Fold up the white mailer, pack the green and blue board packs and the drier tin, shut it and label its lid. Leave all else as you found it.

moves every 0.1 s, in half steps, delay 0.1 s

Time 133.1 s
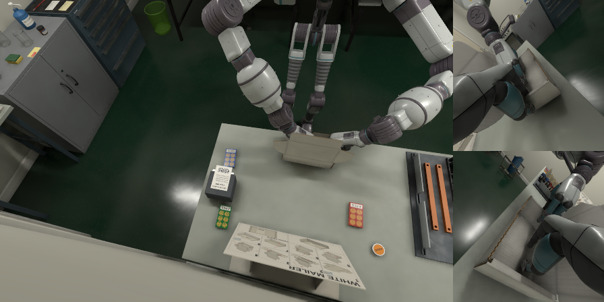C561 R558764384493597475596499472020t520530653i522586654m509554591e481631458 L593758378486598484596509473003t522458652i524425653m509444578e713708443

L513506492511500534500
L513504492512500537500
L513504492510500536500
L510502492509500533500t503483494i504522492e503532531
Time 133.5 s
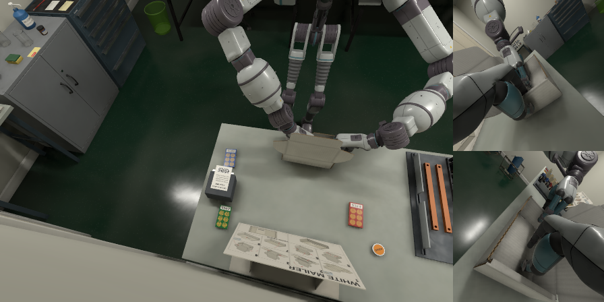C561 R558764384493597476596499472020t520529653i522586654m509554591e481630458 L594758378463592491591534475002t521456652i524423654m509444578e716716450

L510500492511500531500e501530527
L510500492509500530500e498530525
L507500493e498522518
L504498493502500508500
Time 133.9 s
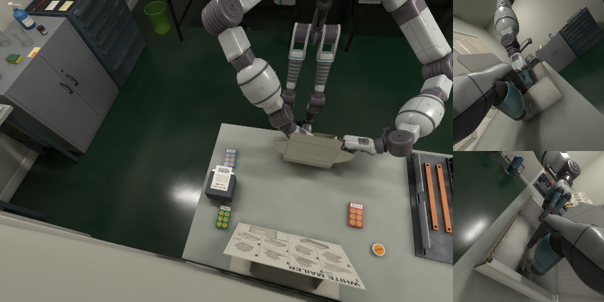C561 R558764384493597476596499472020t520529653i522586654m509554591e481630458 L595758377445583496582553477002t521455651i524422655m509444578e715721455

Lt503485495i504524491
hold
hold
L494496498497500486500t502490497i501518494
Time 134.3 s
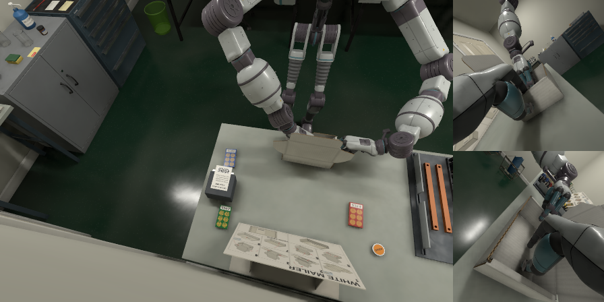C561 R558764384494597476596499472020t520529653i522586654m509554591e481630458 L595758377444583496581554477002t522455651i526422655m509444578e715722455

L487496501493500471500t501494498i500512496
L487498501489500466500t500498499i500504499
L487504501489500466500t500498499i501499500
L488508499490500464500
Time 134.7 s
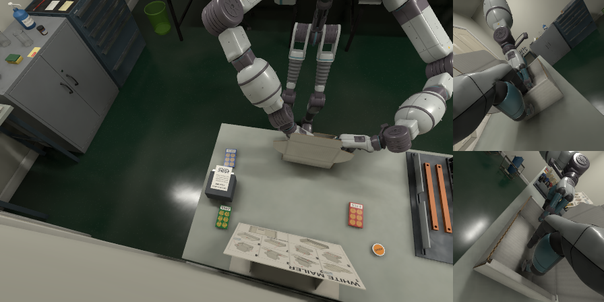C561 R558764384493597476596500472020t520529653i523586654m509554591e481630458 L593758378467594489592529474005t522459652i525423654m509444578e716713449

L488512499491502463500t499503501i498498500m500501511e485458461
L488514499490502464500m500502514
L489518498491500467500t500499500i499504499m500501511
L488518499491500467500t501494499i501507499m499500500
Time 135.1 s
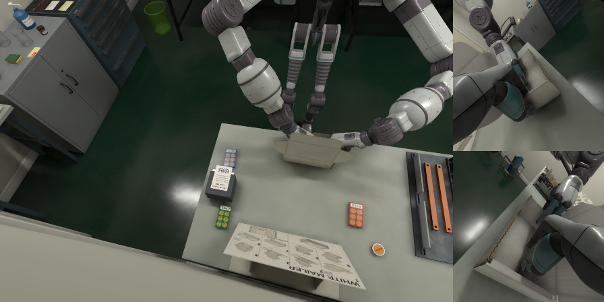C561 R558764384493597476596499472020t520529653i522586654m509554591e481630458 L592760378489598483596506473008t521462653i523421655m509446589e712706441

L491520499491500467500t501496499i501504499m500500498
L492524497493500471500t500499500i500501500m500500499
L495522497494500477500m500500505
L499516494498500489500t501491498i501509498m500500503
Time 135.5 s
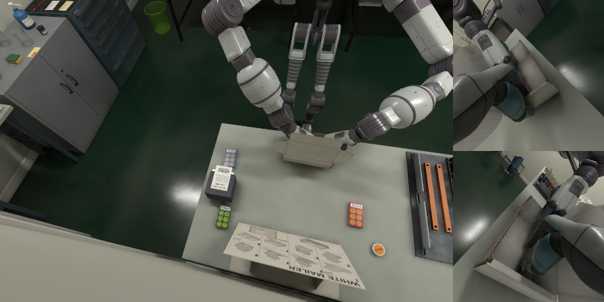C561 R558764384493597476596499472020t520529653i522586654m509554591e481630458 L591762378508597477595485473010t521463653i523420655m509446589e706703436

L506510494502500501500t502482495i503518495m500500499
L510508492504500508500t503474492i504525492m500500496
L512506493507500512500i504525492m500500496
L512504493506500513500m500500496
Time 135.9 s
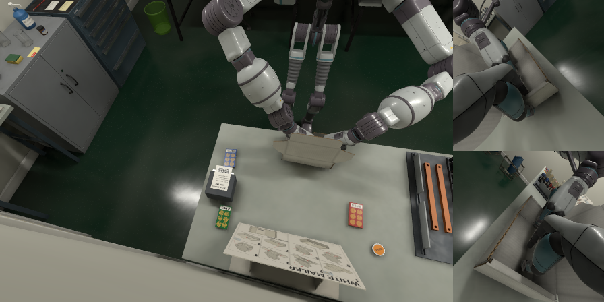C561 R558764384494597476596499472020t520530653i522586654m509554591e481630458 L592762378505598479596489473007t521461653i524424654m509444588e708704437

L512502493506500513500t503476492i504521492m500500496
L512502493505500511500t503475492m500500496
hold
Li503518493m500500497
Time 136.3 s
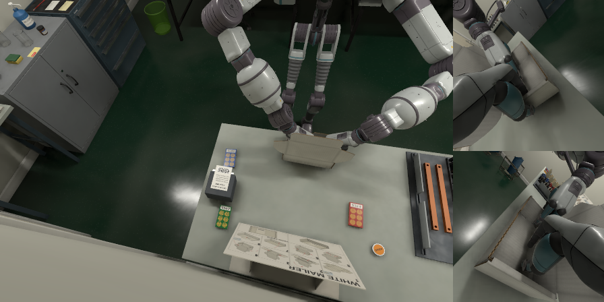C561 R558764384494597476596499472019t520530653i522587654m509554591e481631458 L593761378500598480596495473007t521461653i525426654m508441585e709705438

hold
hold
hold
L503504495503500509500
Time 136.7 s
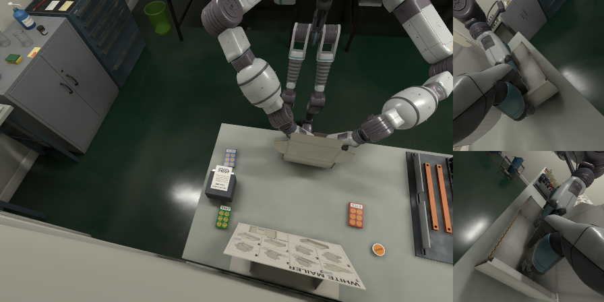C561 R558764384494597476596499472019t520531653i522587654m509554591e481631458 L593761378500598480596495473007t521460653i525426654m508440584e710705439

L503502495504500515500
L506498494507500522500e522508517
L507496493508500524500
L509494494508500527500t503475491i502515494
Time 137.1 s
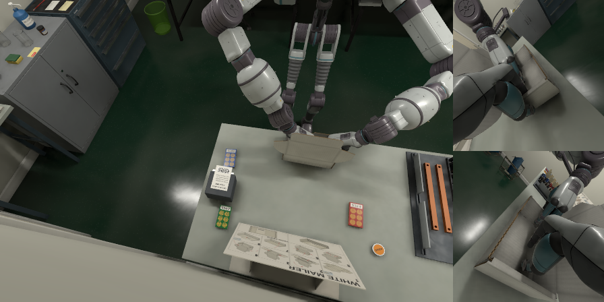C561 R558764384494597476596499472019t520530653i522587654m509554591e481631458 L592761378489598483596506473007t522461654i525429653m508439584e712706441

L510494492508498527500
L507496493507498519500
L503496495t502473490i502517494m500502499
hold
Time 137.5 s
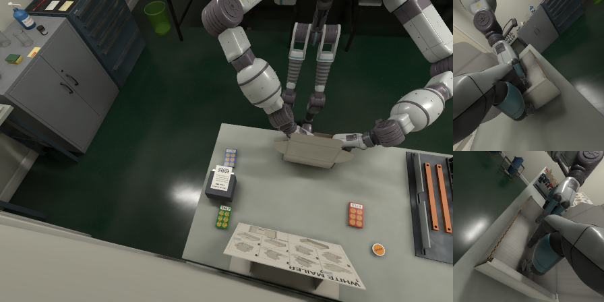C561 R558764384494597476596499472019t520530653i522587654m509554591e481631458 L593760378478597486595518474005t522459653i524427653m509441582e715709444

hold
Lt503475491m500502498
hold
hold
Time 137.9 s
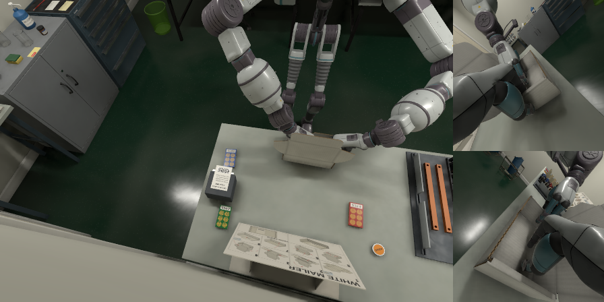C561 R558764384494597476596499472019t520530653i522587654m509554591e481631458 L594760378477596486595518474002t521458653i524428654m509443580e715709445

Lm500501498
hold
hold
L494500498498500489500t502483494i502511496
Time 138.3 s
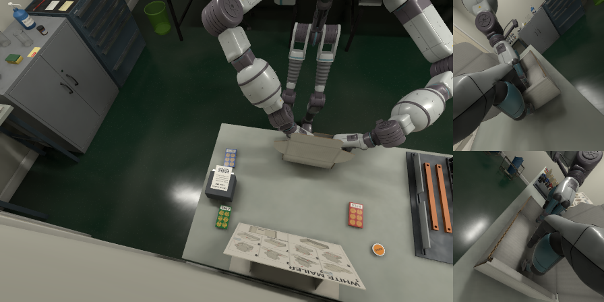C561 R558764384494597476596499472019t520530653i522587654m509554591e481631458 L594760378477596486595518474001t522458653i525430653m509444579e715709445

L490506501494502477500t500495499i500503499
L487512501491502470500t500501500i500499500m500500501
L486520503492500466500i500498500
L487526501490500464500t500500499
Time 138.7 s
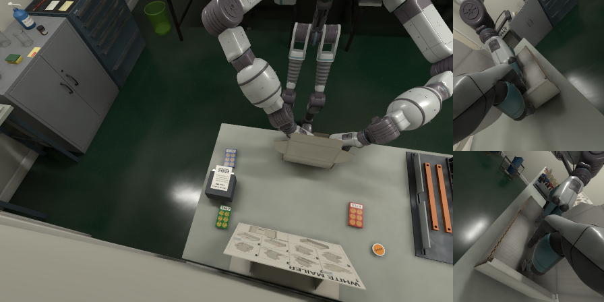C561 R558764384494597476596499472019t520530653i522587654m509554591e481631458 L593761378496598481596499473005t521461653i525429653m509444578e711705439

L490526501491500467500t500495499i499498501m500502514
L498522499496500478500t501485496i501507498m500502512
L506516494t502475493i502516495m500501507
L506510494t503473492i503518493m500500496
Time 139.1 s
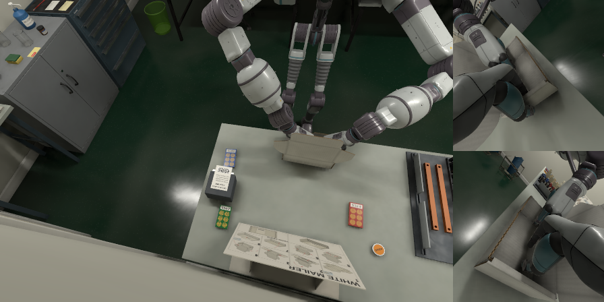C561 R558764384494597476596499472019t520530653i522587654m509554591e481631458 L593763378511597477595483474002t521460653i524429653m509445589e706703435

L505508496i503518493m500500496
L503504495501500503500t503477492m500500496
L503500495501500506500
L505498496503500507500m500500496e512494503
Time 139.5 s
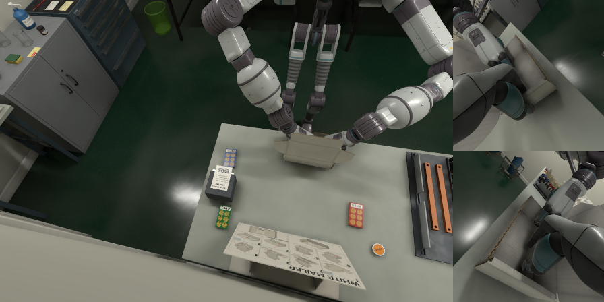C561 R558764384494597476596499472019t520531653i522587654m509554591e481631458 L593763378511597477595483473000t521457652i525433652m508443587e707703436

L503496495503500507500m500500496
L503496495
hold
L502496497m500500496
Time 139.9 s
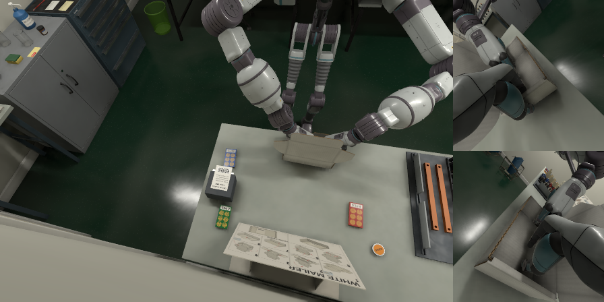C561 R558764384494597476596499472019t520531653i522587654m509554591e481631458 L593763378509597477595484473000t521456652i525432653m508440585e707702436

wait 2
L502492497506500513500
L505488496509500526500t502480493i502513494
L506486494511500531500
L509486494508500532500t503479493i502510496m500502498
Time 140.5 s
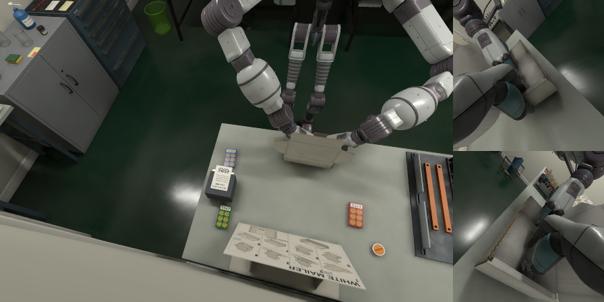C561 R558764384494597476596499472019t520531653i522588654m509554591e481631458 L593762378496598482596499472003t521460653i526436651m508438586e710704439

L509490494508498527500i501507497m500502498
L508502496507498522500i501505498
L503518495t501476492m500502499
L501528496503500507500t501478492i501508497m500503500
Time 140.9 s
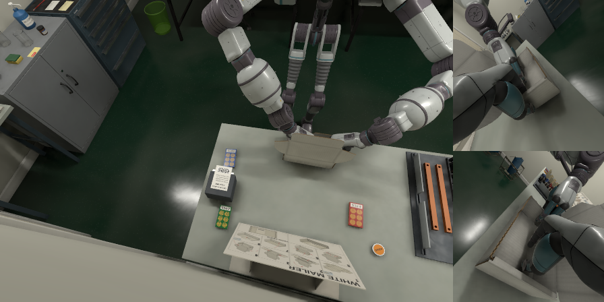C561 R558764384494597475596499472020t520531653i522589654m509554591e480631458 L594760377485598484596510473002t522458653i525434652m508438583e714707443

L499534497
L499542497t502479493i502510496
L499548497m501503500
L499554497
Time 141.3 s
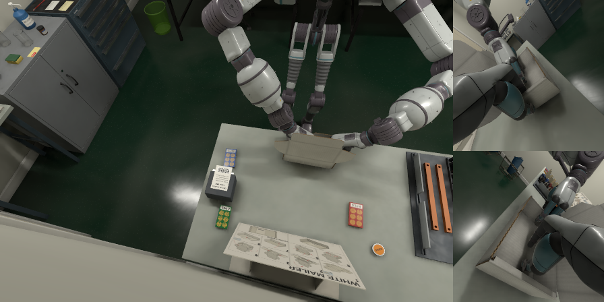C561 R558764385494597475596499472020t519531653i522589654m509554591e480631458 L594761377484597483596511473002t522459653i526434652m508439582e714707443

L499556497
Lm500503500
Li501508497
hold
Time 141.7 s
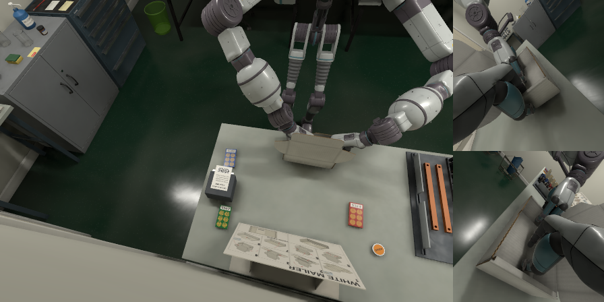C561 R558764385494597475596499472019t519531653i522589655m509554591e480632458 L593761377485597483596510473002t522460653i526435651m508439581e713707443

L502552497m500503500
hold
L502550497t501483495i501506498m500502500
L502540497506500506500t500494498i500502499m500500501
L501528498507500507500t500501500i500499500
L499516497e504504508
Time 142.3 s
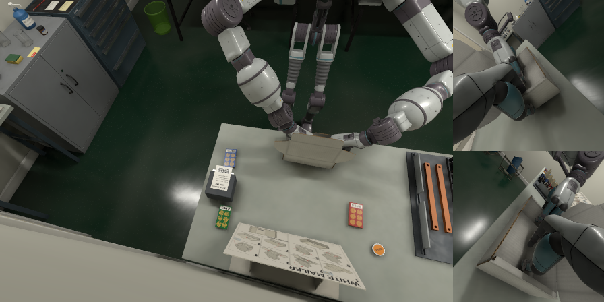C561 R558764385494597475596499472019t519531653i522589655m509554591e480631458 L593761378485597483596510473003t522461653i526436651m508439581e714708443

L499506497e505498503
L499496497502500504500t501499500i500499500
R494524501 L499488497t501500500i499497501m500501501
R494498501 L499472497t501504499i499491501m500501502
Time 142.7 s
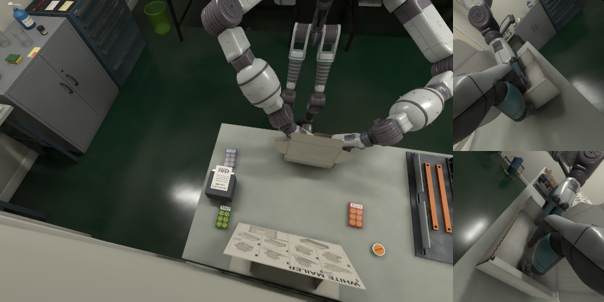C561 R558764384494597476596499472020t520531653i522589654m509554591e480631458 L593760378483597485596513474006t522463654i526434651m508439582e715707443

R496466502 L498456499t500501500i499493502
R500434500 L497434498t500503500i499491502m500500502
R499418504t500498500m499501502e500434522 L503424502t499497500i498494502m500505510
R493416524t499495500i499503500 L539442502502500501500t499493500i499499502
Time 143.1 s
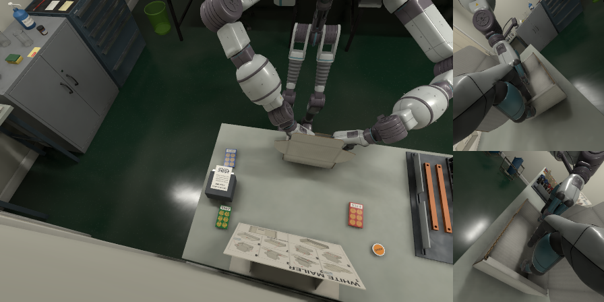C561 R558752385493597476596500472024t522527654i522590655m509554592e481620461 L593746377482597485595514474012t522465653i524423654m508442586e716702441

R482416541t500492500i499507500 L574468497504496501500m500504507
R458432549t500490500i499510500 L595484494511490502500t500494500i501504500e563472535
R429452549t500489500i499511500 L597484492515484503500t500497499i501504499e562468537
R406476548501498498500t500488500i500511500 L595482491518482502500t500492498i501509498m500500497e558470539
